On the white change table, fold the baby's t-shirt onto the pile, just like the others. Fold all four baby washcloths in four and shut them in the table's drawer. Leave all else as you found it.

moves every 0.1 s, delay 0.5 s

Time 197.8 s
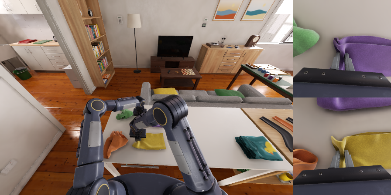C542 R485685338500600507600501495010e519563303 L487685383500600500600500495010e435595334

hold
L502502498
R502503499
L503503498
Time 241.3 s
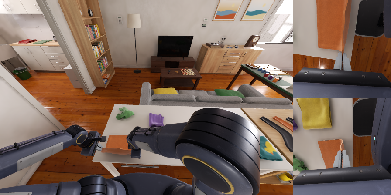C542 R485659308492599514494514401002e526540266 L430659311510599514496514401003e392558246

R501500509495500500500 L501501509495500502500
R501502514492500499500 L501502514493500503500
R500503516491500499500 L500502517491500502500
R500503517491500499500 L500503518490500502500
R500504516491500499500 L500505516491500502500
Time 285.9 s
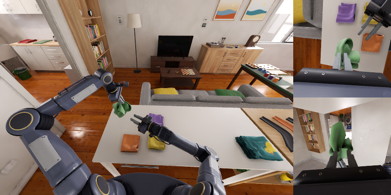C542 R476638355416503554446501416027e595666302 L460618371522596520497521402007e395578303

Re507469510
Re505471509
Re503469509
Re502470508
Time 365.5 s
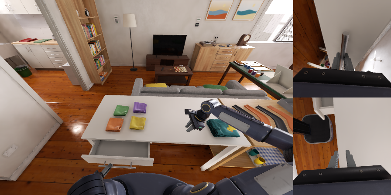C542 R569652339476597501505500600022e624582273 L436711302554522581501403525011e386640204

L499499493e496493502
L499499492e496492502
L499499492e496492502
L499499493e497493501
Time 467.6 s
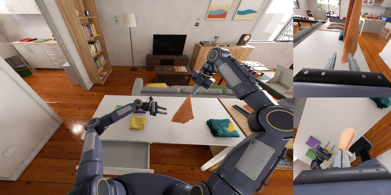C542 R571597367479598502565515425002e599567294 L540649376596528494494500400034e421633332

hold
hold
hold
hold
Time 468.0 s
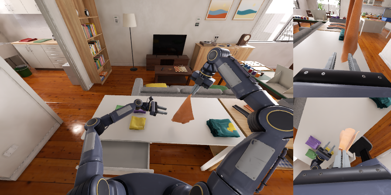C542 R571597367479598502565515425002e599567294 L540649376596528494494500400034e421633332

hold
hold
hold
hold
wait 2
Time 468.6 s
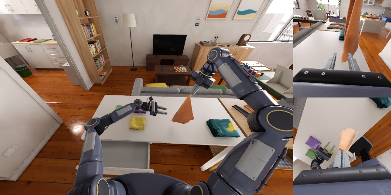C542 R571597367479598502565515425002e599567294 L540649376596528494494500400034e421633332

hold
hold
hold
hold
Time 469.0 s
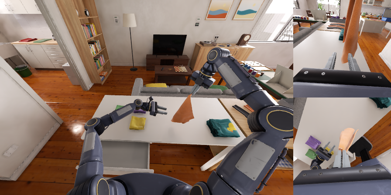C542 R571597367479598502565515425002e599567294 L540649376596528494494500400034e421633332

hold
hold
hold
hold
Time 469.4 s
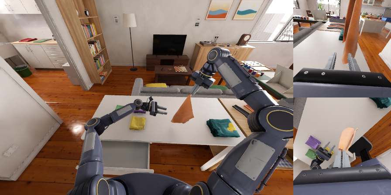C542 R571597367479598502565515425002e599567294 L540649376596528494494500400034e421633332

hold
hold
hold
hold
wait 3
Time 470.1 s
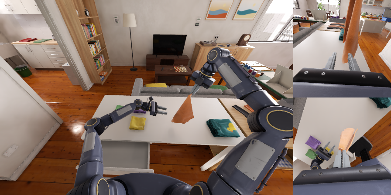C542 R571597367479598502565515425002e599567294 L540649376596528494494500400034e421633332

hold
hold
hold
hold
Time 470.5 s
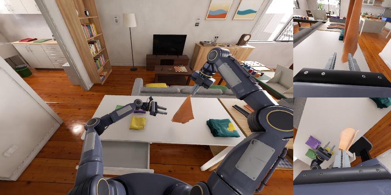C542 R571597367479598502565515425002e599567294 L540649376596528494494500400034e421633332

hold
hold
hold
hold
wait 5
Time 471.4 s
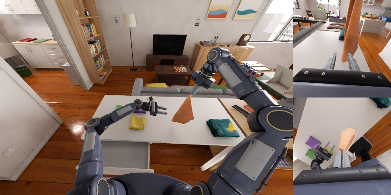C542 R571597367479598502565515425002e599567294 L540649376596528494494500400034e421633332

hold
hold
hold
hold
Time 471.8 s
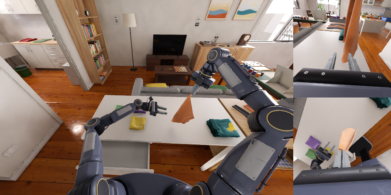C542 R571597367479598502565515425002e599567294 L540649376596528494494500400034e421633332

hold
hold
hold
hold
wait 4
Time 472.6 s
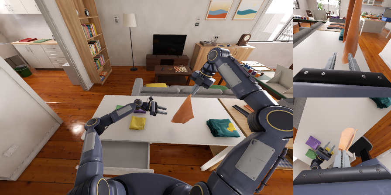C542 R571597367479598502565515425002e599567294 L540649376596528494494500400034e421633332

hold
hold
hold
hold
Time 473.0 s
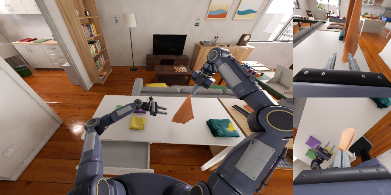C542 R571597367479598502565515425002e599567294 L540649376596528494494500400034e421633332

hold
hold
hold
hold
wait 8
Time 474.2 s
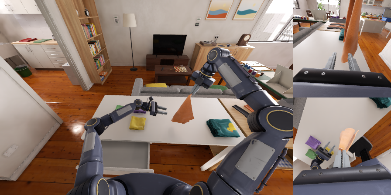C542 R571597367479598502565515425002e599567294 L540649376596528494494500400034e421633332

hold
hold
hold
hold
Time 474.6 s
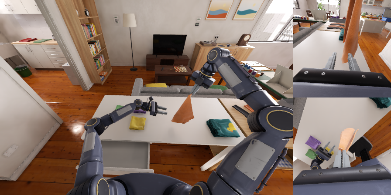C542 R571597367479598502565515425002e599567294 L540649376596528494494500400034e421633332

hold
hold
hold
hold
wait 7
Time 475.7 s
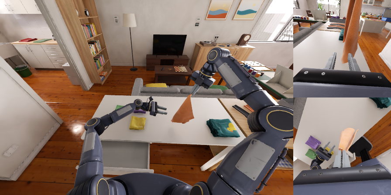C542 R571597367479598502565515425002e599567294 L540649376596528494494500400034e421633332

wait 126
R499499498 L501499499500501500500
R498499497 L502499499500503499500
R497499496 L503500500500505499500
R496499495 L504500500500506499500
R495499495 L504499499500507499500
R495499495 L504499499500508499497
R496499495e502502500 L504500499500507499500
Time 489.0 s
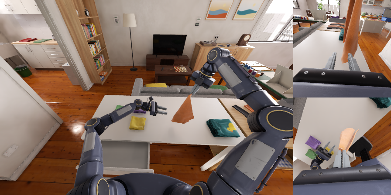C542 R570597367479598502565515425002e599566294 L540649376596527492492500400034e422634332

R496499495e502502500 L504500499500507499500
R496499495e501501499 L504499499500507499496
R495499495 L504499500500507499500
R496499495 L504500499500506499500
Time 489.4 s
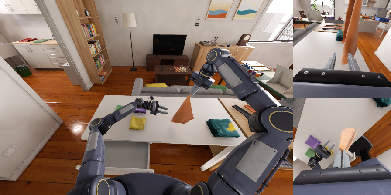C542 R569597366479598502565515425002e600566293 L542649377595526482481500402034e429635334

R496499495 L504500499499507499497
R495499495 L503500499499507499500
R496499495 L503499500500507498500
R496499495 L503500500500507498500
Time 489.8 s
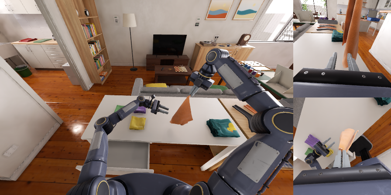C542 R567597364479598502565515425002e600566292 L544650377593524472471500404030e436635336

R496499495 L504500499500506499500
R496499496 L503499498500505500500
R497498497 L501499498500504500500
L500499499500502499500
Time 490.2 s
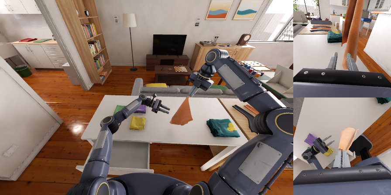C542 R566597362479598502565515425002e601565290 L546650377590522462461500408027e446634337

R498499498 L500499499
hold
hold
hold
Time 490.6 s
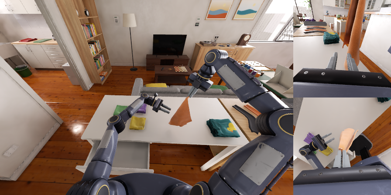C542 R564597361479598502565515425002e601564289 L547650377587521455454500411027e455633337

hold
hold
hold
hold
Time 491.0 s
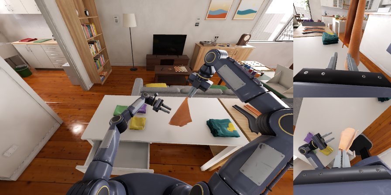C542 R564597361479598502565515425002e601564289 L548650377587521454453500412027e456633337

hold
hold
hold
hold
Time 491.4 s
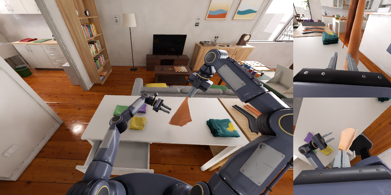C542 R564597361479598502565515425002e601564289 L548650377587521454453500412027e456633337

hold
hold
hold
hold
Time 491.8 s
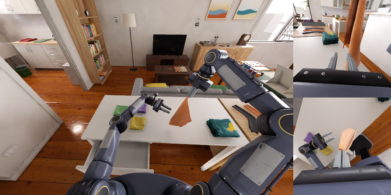C542 R564597361479598502565515425002e601564289 L548650377587521454453500412027e456633337

hold
hold
hold
hold
hold
